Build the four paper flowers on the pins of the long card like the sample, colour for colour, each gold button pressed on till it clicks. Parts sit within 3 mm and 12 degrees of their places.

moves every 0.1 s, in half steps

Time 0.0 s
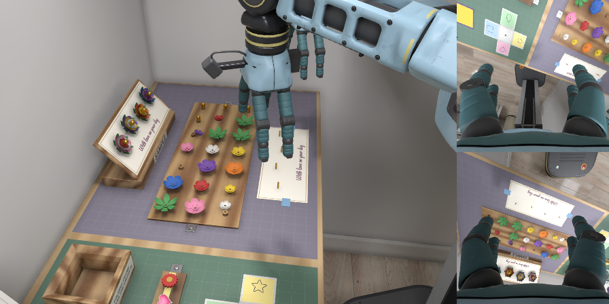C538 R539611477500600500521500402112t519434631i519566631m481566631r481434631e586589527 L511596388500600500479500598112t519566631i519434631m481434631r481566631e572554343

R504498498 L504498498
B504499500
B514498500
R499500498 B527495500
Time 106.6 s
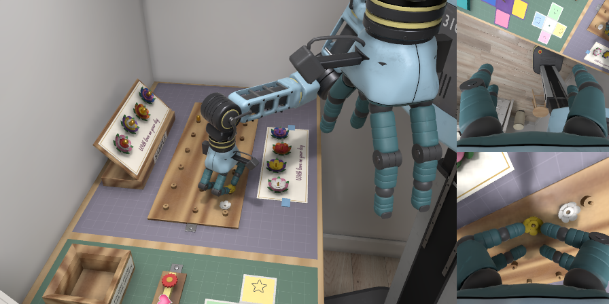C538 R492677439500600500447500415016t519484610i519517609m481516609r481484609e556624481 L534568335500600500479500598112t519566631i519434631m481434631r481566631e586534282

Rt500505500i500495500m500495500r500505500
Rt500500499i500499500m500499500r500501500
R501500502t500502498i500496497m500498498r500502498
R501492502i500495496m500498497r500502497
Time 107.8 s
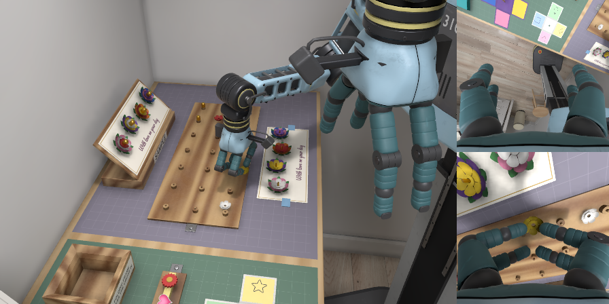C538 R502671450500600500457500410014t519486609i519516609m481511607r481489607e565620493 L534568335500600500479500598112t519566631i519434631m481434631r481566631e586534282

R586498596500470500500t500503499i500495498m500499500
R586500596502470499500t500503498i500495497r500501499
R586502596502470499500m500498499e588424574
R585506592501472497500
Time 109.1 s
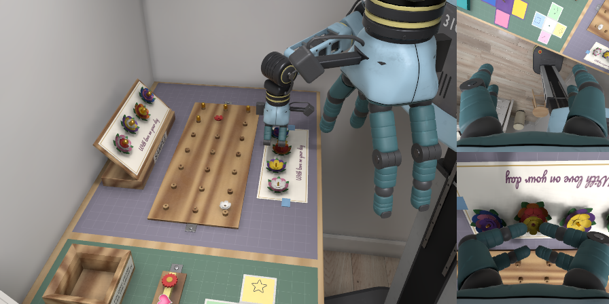C538 R526673477500600500485500401014t519486609i519516609m481511607r481489608e591599514 L534568335500600500479500598112t519566631i519434631m481434631r481566631e585534283

R501512502
R500514500
R500512500
R502510499
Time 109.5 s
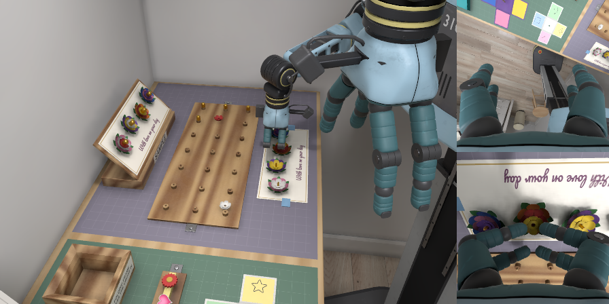C538 R526675477500600500485500401014t519486609i519516609m481511607r481489608e590600514 L534568335500600500479500598112t519566631i519434631m481434631r481566631e585534283

R502510499
R502510499
R502508499i500497498
Rt500501500i500499499
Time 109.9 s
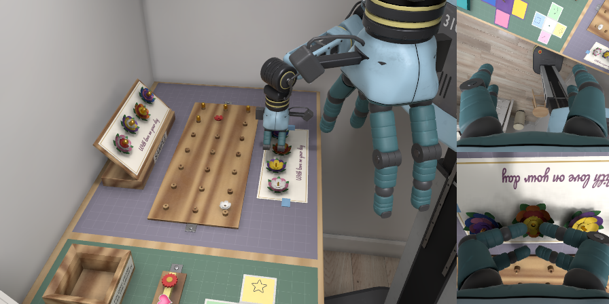C538 R526676477500600500485500401014t519486609i519516609m481511607r481489608e590601513 L534568335500600500479500598112t519566631i519434631m481434631r481566631e585534283

Rt500499500i500501500m500501500r500499500
R503496501t500496500i500504500m500503500r500496500
R503494501t500494500i500506500m500506500r500494500
R503490501t500492500i500507500m500511501r500490501
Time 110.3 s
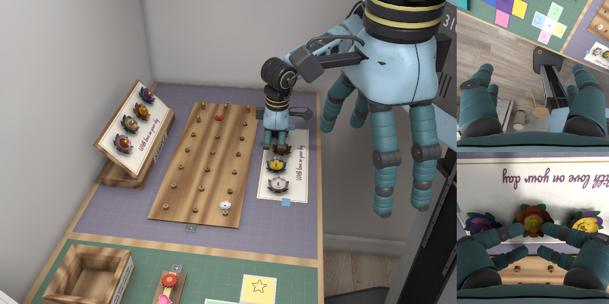C538 R526676477500600500485500401020t519482609i519519610m481514607r481486608e590601513 L534568335500600500479500598112t519566631i519434631m481434631r481566631e585534283

R502488499r500491501
R502480499m500507501
R499472498t500502500i500499500m500501501r500500501
R490472487500506500500t500503498i500496498m500496499r500504499
